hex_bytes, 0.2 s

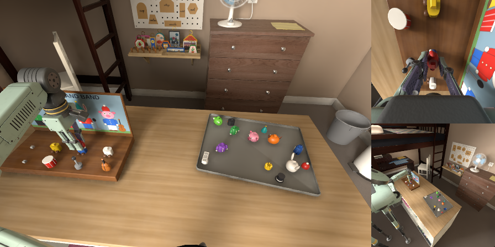R -387 478 431, 0 100 0, 9 0 100, 24. Base. Head 5 42. Camera 1353, 0 67 74, 100 0 0

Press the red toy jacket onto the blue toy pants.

7F88017ED800800800E08800800800800800
